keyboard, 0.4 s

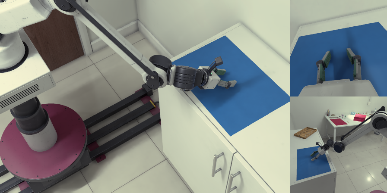R 233 1260 1012, 71 57 42, 50 0 -86, 55. Camera 2102, -6 80 60, 100 8 0

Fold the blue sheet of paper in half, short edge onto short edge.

> d1 f5 x1
